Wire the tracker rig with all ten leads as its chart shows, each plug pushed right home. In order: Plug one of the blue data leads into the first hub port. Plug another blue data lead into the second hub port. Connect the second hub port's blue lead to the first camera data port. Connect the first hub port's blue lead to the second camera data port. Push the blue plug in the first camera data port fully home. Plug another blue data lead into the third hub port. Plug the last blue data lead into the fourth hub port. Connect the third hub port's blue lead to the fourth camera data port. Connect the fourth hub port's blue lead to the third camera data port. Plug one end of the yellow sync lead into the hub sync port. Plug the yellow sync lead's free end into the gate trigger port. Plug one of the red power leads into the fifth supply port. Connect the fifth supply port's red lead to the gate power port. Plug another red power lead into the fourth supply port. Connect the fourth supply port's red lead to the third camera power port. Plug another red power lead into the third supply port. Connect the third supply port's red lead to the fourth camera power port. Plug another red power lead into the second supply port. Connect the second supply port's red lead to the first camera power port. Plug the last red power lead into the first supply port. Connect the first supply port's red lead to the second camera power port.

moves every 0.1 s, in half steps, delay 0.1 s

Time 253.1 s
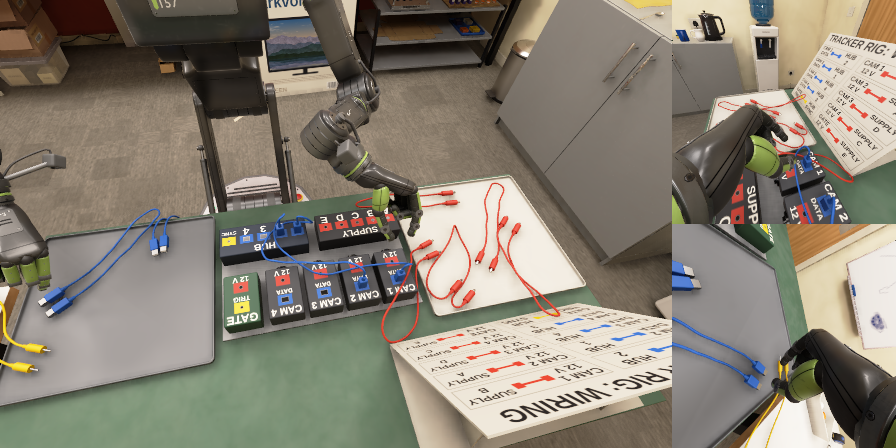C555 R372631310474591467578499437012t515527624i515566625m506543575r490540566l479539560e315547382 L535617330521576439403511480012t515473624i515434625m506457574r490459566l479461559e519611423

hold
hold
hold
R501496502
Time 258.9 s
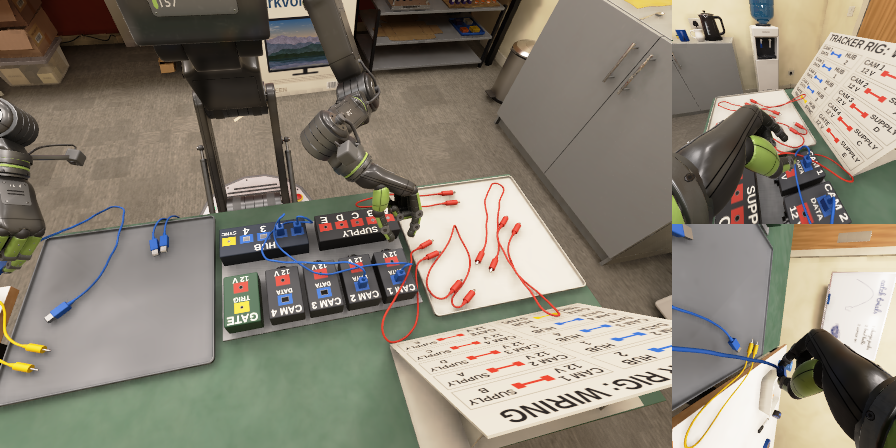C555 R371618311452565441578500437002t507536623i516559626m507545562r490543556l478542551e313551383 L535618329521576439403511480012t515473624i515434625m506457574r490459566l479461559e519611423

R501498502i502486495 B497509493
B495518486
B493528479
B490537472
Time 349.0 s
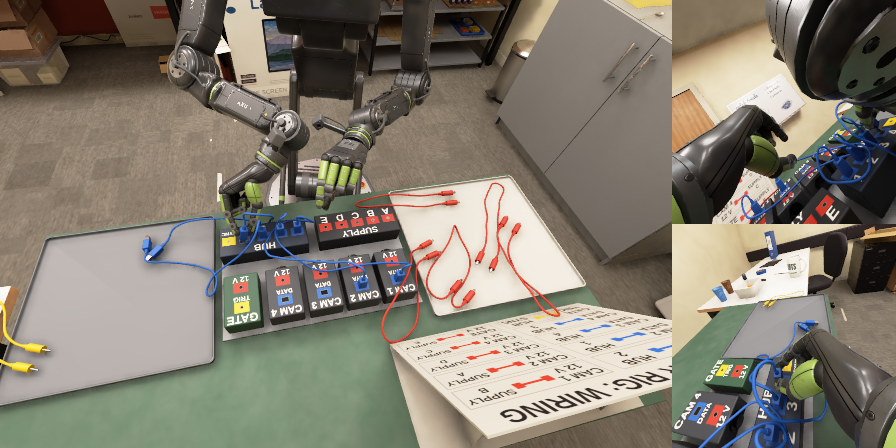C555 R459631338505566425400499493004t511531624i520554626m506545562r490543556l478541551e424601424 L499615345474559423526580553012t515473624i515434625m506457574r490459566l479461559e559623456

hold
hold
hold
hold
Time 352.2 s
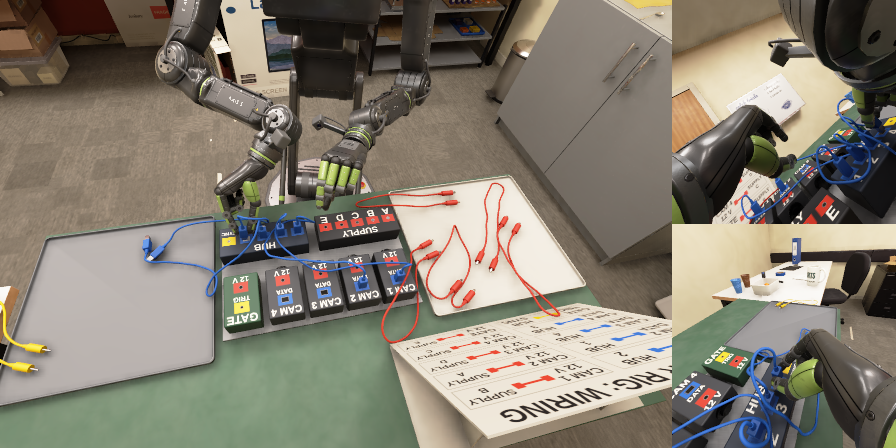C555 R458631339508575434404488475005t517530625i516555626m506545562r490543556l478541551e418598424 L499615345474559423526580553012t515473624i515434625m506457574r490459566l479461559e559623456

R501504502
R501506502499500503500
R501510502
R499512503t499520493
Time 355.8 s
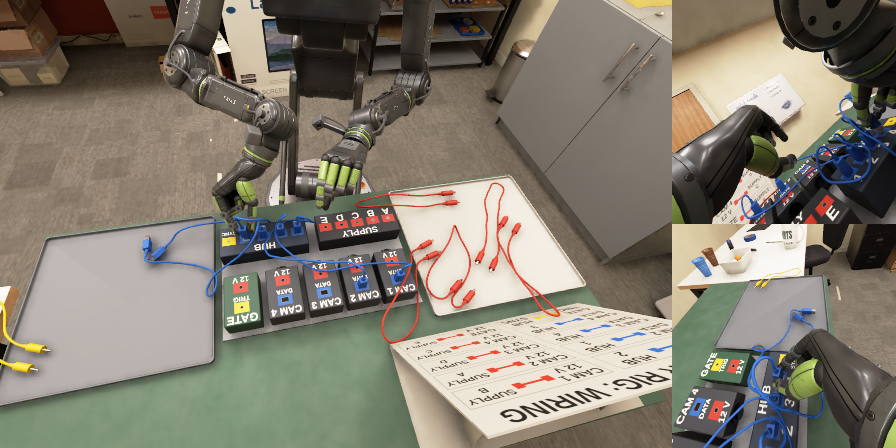C555 R458631339517573434402517494006t514529625i516554626m506545562r490543556l478541551e421600425 L499615345474559423526580553012t515473624i515434625m506457574r490459566l479461559e559623456

hold
hold
hold
R498496501
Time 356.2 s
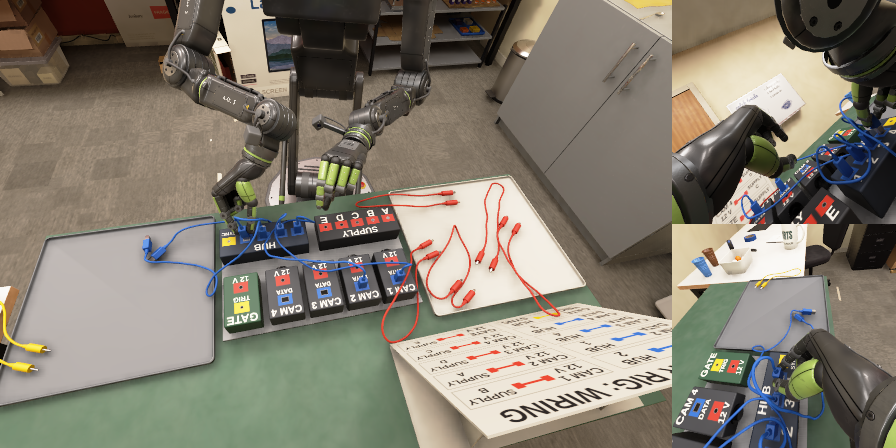C555 R458631339517573434402517494006t514529625i516554626m506545562r490543556l478541551e421600425 L499615345474559423526580553012t515473624i515434625m506457574r490459566l479461559e559623456

hold
hold
hold
R501498502499498503500
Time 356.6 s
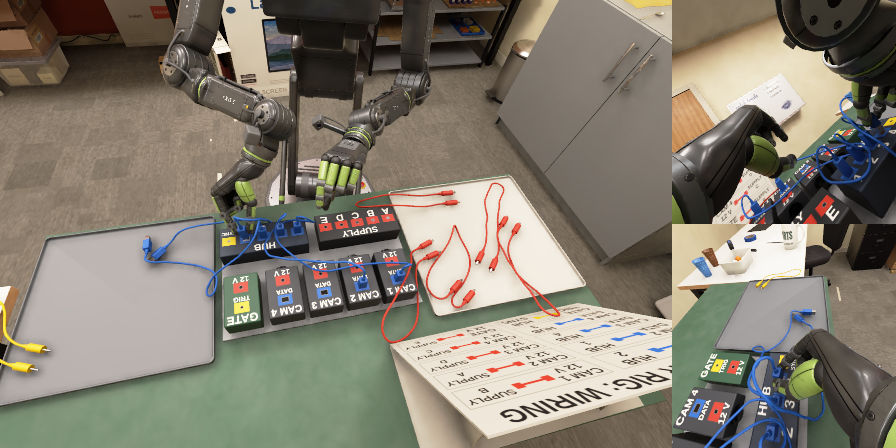C555 R458631339517573434402517494006t514529625i516554626m506545562r490543556l478541551e421600425 L499615345474559423526580553012t515473624i515434625m506457574r490459566l479461559e559623456

R501498502500496507500
R501500502501494509500
R501502502501494509500
R501504502500496507500
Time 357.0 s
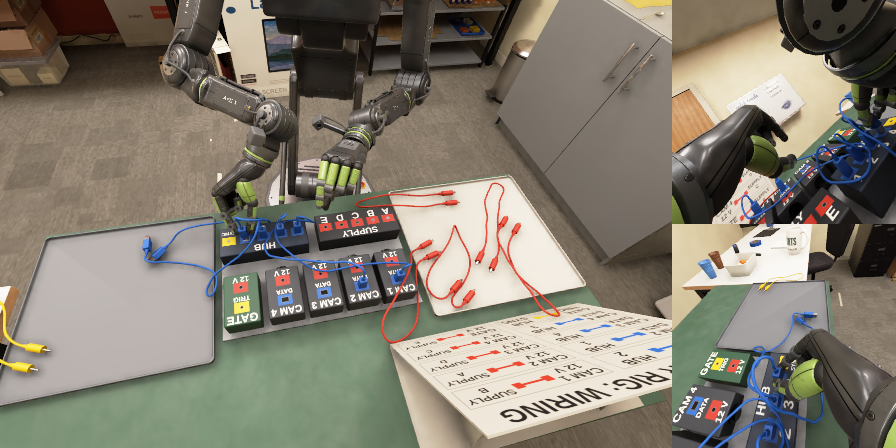C555 R458632339515574435401511490006t514529625i516554626m506545562r490543556l478541551e421600424 L499615345474559423526580553012t515473624i515434625m506457574r490459566l479461559e559623456

R501504502
R499504503e498496497
R499504503
hold
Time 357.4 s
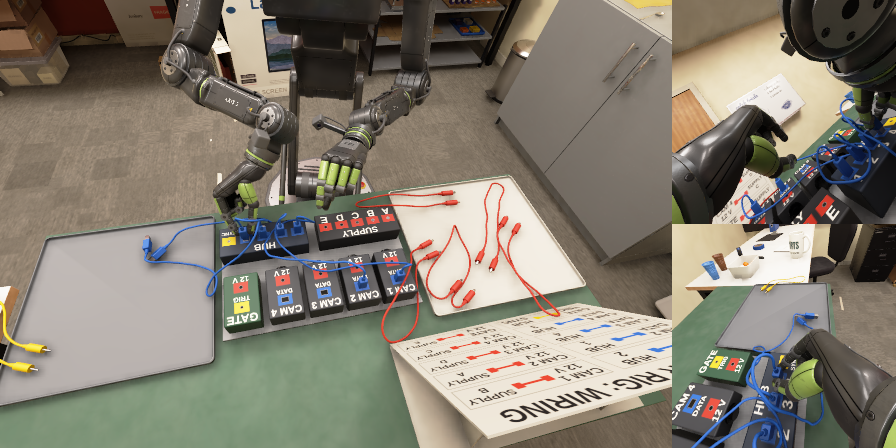C555 R458632339514574435401510489006t515529625i516554626m506545562r490543556l478541551e420599424 L499615345474559423526580553012t515473624i515434625m506457574r490459566l479461559e559623456

hold
Rt501517495i503484494m500500501
Rt502527491i505475488
R499504503501500502500t503533487i506470483
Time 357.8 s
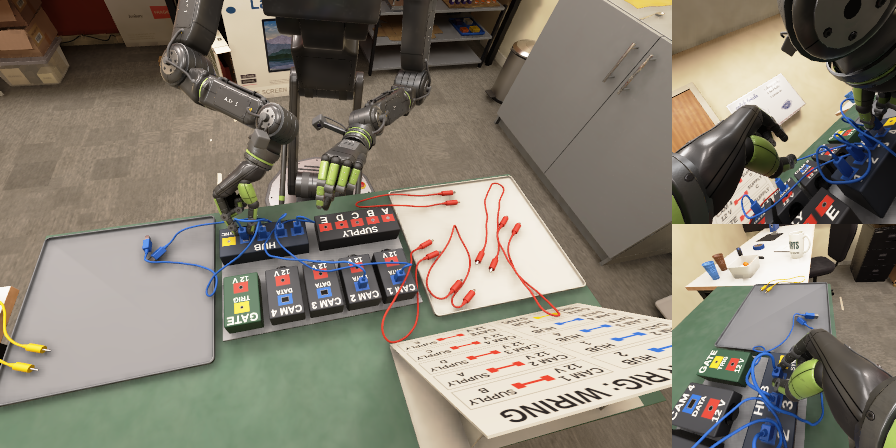C555 R458633339515574435401510489005t515529625i517554626m506545563r490543556l478541551e420599424 L499615345474559423526580553012t515473624i515434625m506457574r490459566l479461559e559623456

R499506503i506469483
R499510503502500503500
R499510503
hold
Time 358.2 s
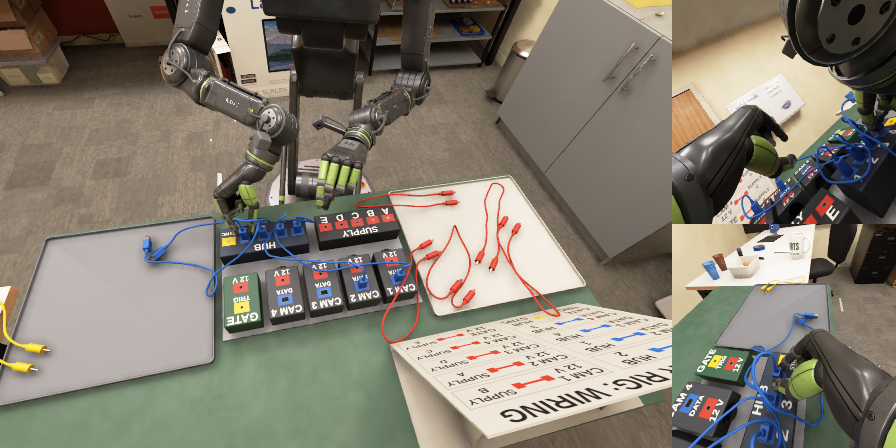C555 R458633339514575435401508489005t515529625i516554625m506545563r490543556l478541551e421600424 L499615345474559423526580553012t515473624i515434625m506457574r490459566l479461559e559623456

hold
R499508503501500502500t505540481i508463477m500501499
R499510503502500503500t505542479i509462475
R498512504503500505500
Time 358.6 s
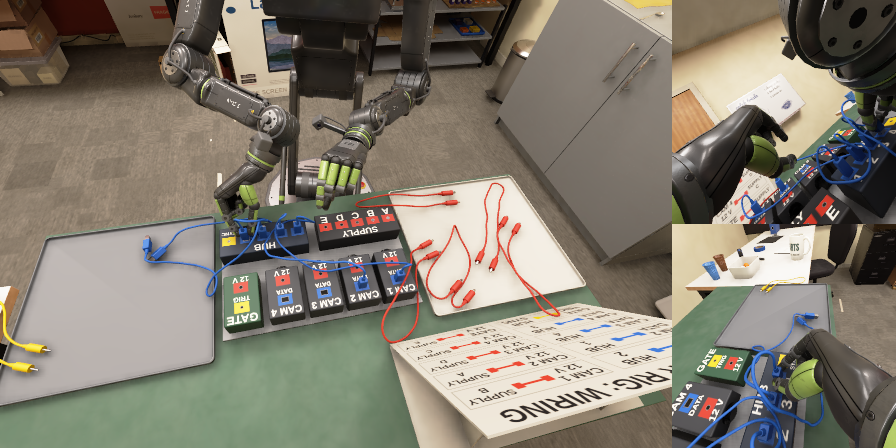C555 R458634339513575435401508489005t515530624i516554626m506545563r490543556l478541551e421600424 L499615345474559423526580553012t515473624i515434625m506457574r490459566l479461559e559623456

R498516504503500505500i509461474
R498520504503500505500
R498524504504500507500
R499528506506500506500
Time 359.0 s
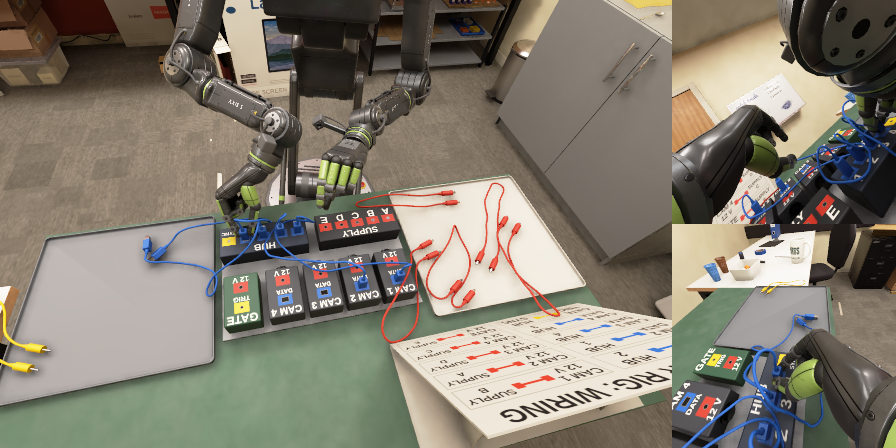C555 R458635339511576435401504488005t515530624i516554626m506546562r490543556l478541551e422600424 L499615345474559423526581553012t515473624i515434625m506457574r490459566l479461559e559623456

R498524504506502506500
R496528505506502506500
R497532507506500506500
R497534507506500506500
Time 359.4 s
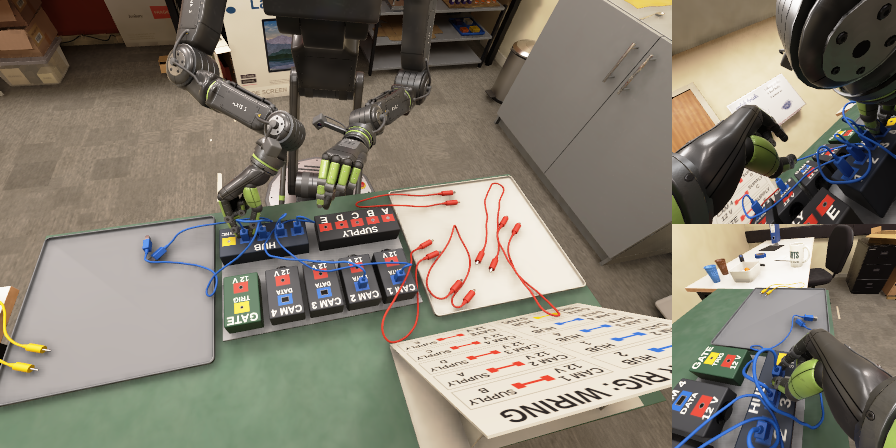C555 R459636339508576435401501489005t516530624i517554626m506546562r490543556l478541551e423600423 L499615345474559423526581553012t515473624i515434625m506457574r490459566l479461559e559623456

R496532505
hold
R496528505
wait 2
R498508504503500501500
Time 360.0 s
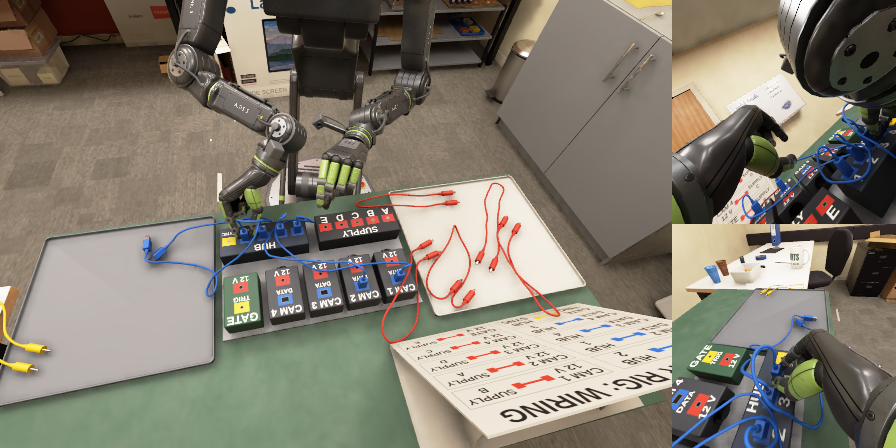C555 R459637340507576436401500489005t518530624i517554626m506546562r490543556l478541551e424600424 L499615345474559423526581553012t515473624i515434625m506457574r490459566l479461559e559623456

R498492504500500500500
R498490504t503542479i508461475
hold
hold
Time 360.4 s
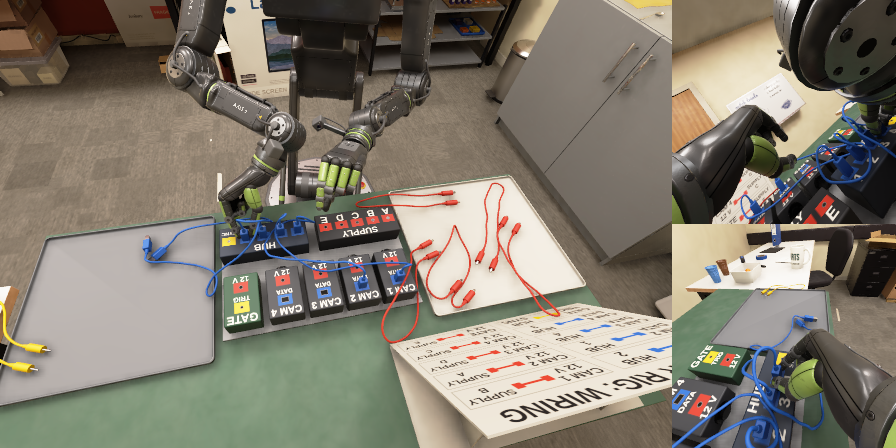C555 R459636339507576436401500488005t516530624i516554626m506546562r490543556l478541551e423600424 L499616344474559424526580554012t515473624i515434625m506457574r490459566l479461559e559623456

hold
hold
R498498504t503529489i505472486
R498500504t501507499i501493498
R498498508t500499500i500502500
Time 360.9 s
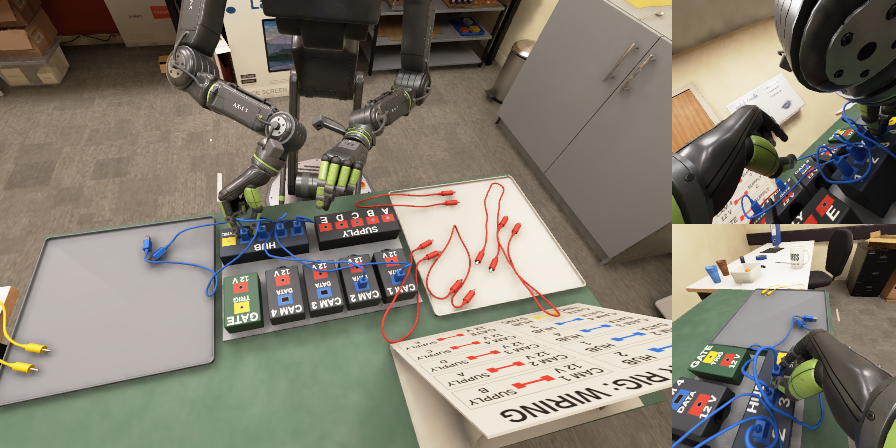C555 R459636340507576436401500489005t516530625i517554626m506546562r490543556l478541551e423600424 L499615344474559423526580553012t515473624i515434625m506457574r490459566l479461559e559623456

R497494514t500497500i500504500
R496486524t499495499i499509499m500500501r500500501l500500501e484498505
R497478530t498494499i498512499m500498504r500499502e480498505
R498466532t499498500i499508500m500498508r500498506l501498505e482498504
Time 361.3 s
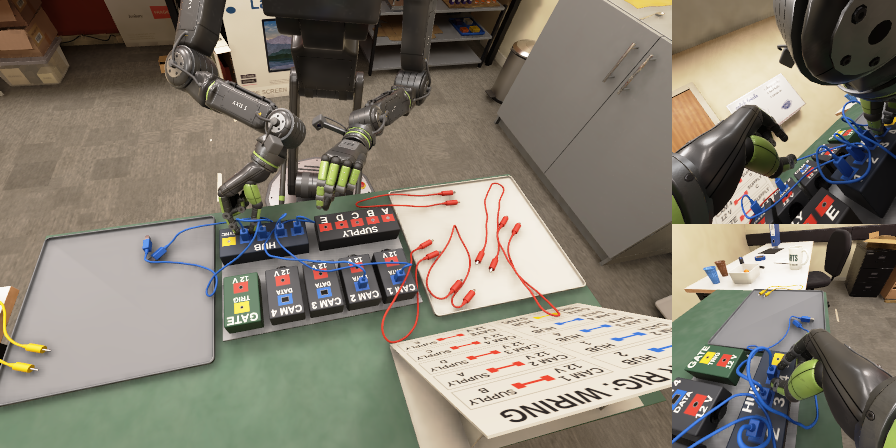C555 R458634343507576436401500489013t516525624i516560625m506545563r490542557l478541552e420600425 L499615345474559423526580553012t515473624i515434625m506457574r490459566l479461559e559623456

R497454530t499502500m500499504r500499504l500499503e482496502
R497442525t500504500m500498504l501497504e483490496
R499438522m500499504r500500502l501498503e489486493
R501448516t500502500l501499503e493488493
